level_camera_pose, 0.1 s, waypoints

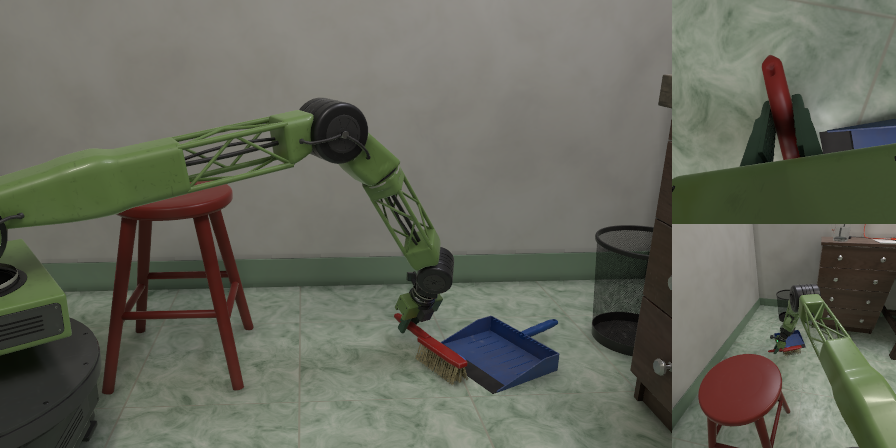R 186 780 1494, -23 88 41, 87 0 50, 21. Base. Camera 824, 0 31 95, 100 0 0
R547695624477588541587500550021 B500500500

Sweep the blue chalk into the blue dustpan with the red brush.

R554695627477589540586499551000
